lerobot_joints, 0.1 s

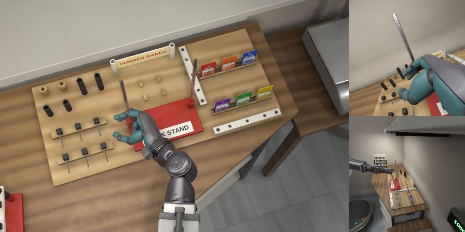R joints 26 82 9 71 -45 -12, 675 -113 173, 47 75 -46, 86 -50 6, 30, tips 15 25 122, 24 70 123, 7 70 123, -9 31 78, -19 32 71. Torso joints 636. Camera 230 -79 1324, 33 -15 -93, -39 -92 1
{"j1.pos": 26.4, "j2.pos": 81.6, "j3.pos": 8.7, "j4.pos": 70.8, "j5.pos": -44.9, "j6.pos": -12.5, "grip.pos": 33, "thumb_x.pos": 14.9, "thumb_y.pos": 24.9, "thumb_z.pos": 121.7, "index_x.pos": 23.6, "index_y.pos": 70.2, "index_z.pos": 122.5, "middle_x.pos": 6.6, "middle_y.pos": 70.4, "middle_z.pos": 122.9, "ring_x.pos": -8.7, "ring_y.pos": 31.3, "ring_z.pos": 78.4, "little_x.pos": -18.5, "little_y.pos": 31.8, "little_z.pos": 70.8, "t1.pos": 636.1}

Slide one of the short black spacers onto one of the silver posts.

{"j1.pos": 23.0, "j2.pos": 81.7, "j3.pos": 7.6, "j4.pos": 66.5, "j5.pos": -41.5, "j6.pos": -9.9, "grip.pos": 33, "thumb_x.pos": 14.8, "thumb_y.pos": 24.8, "thumb_z.pos": 121.7, "index_x.pos": 23.6, "index_y.pos": 70.1, "index_z.pos": 122.6, "middle_x.pos": 6.6, "middle_y.pos": 70.3, "middle_z.pos": 122.9, "ring_x.pos": -8.6, "ring_y.pos": 31.0, "ring_z.pos": 78.5, "little_x.pos": -18.1, "little_y.pos": 32.1, "little_z.pos": 71.2, "t1.pos": 636.1}
